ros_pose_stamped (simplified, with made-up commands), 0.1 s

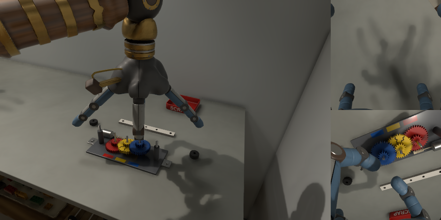R 506 -618 86, 1 1 -100, 92 40 1, 32, tips 0 -25 163, 146 0 158, 0 26 162, -145 0 158. L 515 76 135, -13 -71 -69, -94 -12 31, 195, tips 0 110 179, 110 0 179, 0 -110 179, -110 0 179. Base. Camera 142 -796 374, 82 26 -50, 34 -94 6
right_pose: {position: {x: 0.5064, y: -0.6180, z: 0.0860}, orientation: {x: 0.547, y: 0.837, z: 0.005, w: 0.001}}
right_gripper: {position: 0.0316}
right_thumb: {thumb_x: 0.0000, thumb_y: -0.0254, thumb_z: 0.1626}
right_index: {index_x: 0.1459, index_y: 0.0000, index_z: 0.1576}
right_middle: {middle_x: 0.0000, middle_y: 0.0258, middle_z: 0.1625}
right_ring: {ring_x: -0.1453, ring_y: 0.0004, ring_z: 0.1580}
left_pose: {position: {x: 0.5150, y: 0.0757, z: 0.1348}, orientation: {x: 0.726, y: -0.563, z: 0.180, w: 0.352}}
left_gripper: {position: 0.1954}
left_thumb: {thumb_x: 0.0000, thumb_y: 0.1098, thumb_z: 0.1788}
left_index: {index_x: 0.1098, index_y: 0.0000, index_z: 0.1788}
left_middle: {middle_x: 0.0000, middle_y: -0.1098, middle_z: 0.1788}
left_ring: {ring_x: -0.1098, ring_y: 0.0000, ring_z: 0.1788}
base: {forward: 0.0000, left: 0.0000, turn_left: 0.000}

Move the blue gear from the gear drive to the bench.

right_pose: {position: {x: 0.4997, y: -0.6198, z: 0.0697}, orientation: {x: 0.532, y: 0.847, z: 0.001, w: -0.001}}
right_gripper: {position: 0.0319}
right_index: {index_x: 0.1452, index_y: 0.0000, index_z: 0.1578}
right_middle: {middle_x: 0.0000, middle_y: 0.0259, middle_z: 0.1624}
right_ring: {ring_x: -0.1455, ring_y: 0.0005, ring_z: 0.1577}
left_pose: {position: {x: 0.5155, y: 0.0756, z: 0.1346}, orientation: {x: 0.726, y: -0.563, z: 0.180, w: 0.351}}
base: {forward: -0.0001, left: -0.0001, turn_left: 0.000}
